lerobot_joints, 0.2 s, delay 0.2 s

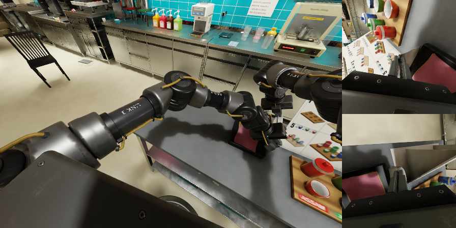R joints 99 5 -137 46 -78 4 -43, 703 -361 123, 16 -59 -79, -17 -81 57, 2. L joints 86 -18 -104 63 -26 1 -11, 517 -323 120, 12 -76 -63, 13 65 -75, 8. Torso joints 782. Base. Head 20 49. Camera 124 26 595, 62 23 -75, 34 -94 0
{"right_j1.pos": 98.7, "right_j2.pos": 5.0, "right_j3.pos": -137.1, "right_j4.pos": 45.9, "right_j5.pos": -78.3, "right_j6.pos": 4.1, "right_j7.pos": -42.6, "right_grip.pos": 2, "left_j1.pos": 85.8, "left_j2.pos": -18.0, "left_j3.pos": -104.3, "left_j4.pos": 63.4, "left_j5.pos": -25.9, "left_j6.pos": 0.8, "left_j7.pos": -10.9, "left_grip.pos": 7, "t1.pos": 782.0, "forward.pos": 0.0, "left.pos": 0.0, "turn_left.pos": 0.0, "pan.pos": 20.0, "tilt.pos": 48.8}

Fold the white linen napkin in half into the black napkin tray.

{"right_j1.pos": 98.4, "right_j2.pos": 4.8, "right_j3.pos": -135.4, "right_j4.pos": 45.1, "right_j5.pos": -77.2, "right_j6.pos": 5.2, "right_j7.pos": -42.2, "right_grip.pos": 1, "left_j1.pos": 87.9, "left_j2.pos": -17.5, "left_j3.pos": -105.1, "left_j4.pos": 64.6, "left_j5.pos": -29.5, "left_j6.pos": 1.2, "left_j7.pos": -10.4, "left_grip.pos": 5, "t1.pos": 782.1, "forward.pos": 0.0, "left.pos": 0.0, "turn_left.pos": 0.0, "pan.pos": 20.0, "tilt.pos": 48.8}
